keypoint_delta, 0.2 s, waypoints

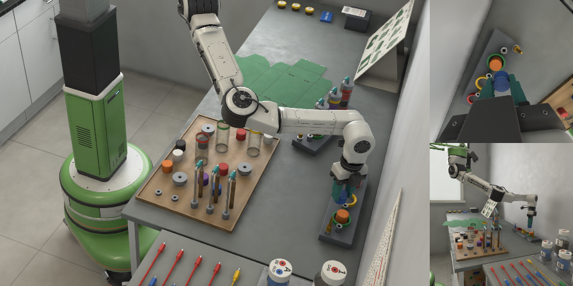R 453 1179 1162, 0 100 1, -94 0 -34, 35. Base. Camera 2121, 4 65 76, 100 -6 0

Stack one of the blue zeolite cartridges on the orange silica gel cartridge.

R516522493496501496505501499 B500500500
